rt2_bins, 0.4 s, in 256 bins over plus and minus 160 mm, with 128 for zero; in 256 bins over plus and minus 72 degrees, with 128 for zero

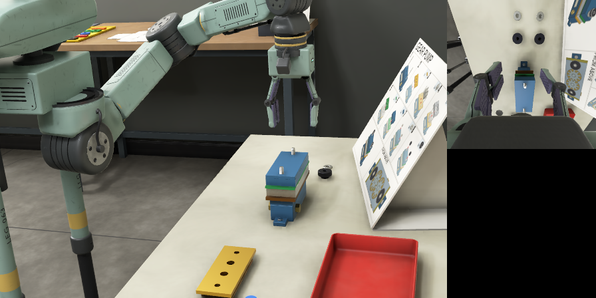R 639 169 1011, 0 1 -100, 100 0 0, 70. Base. Camera 920 -1076 1406, -31 89 -34, 95 31 -7

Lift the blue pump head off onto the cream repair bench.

0 134 61 126 128 128 128 106 128 128 128
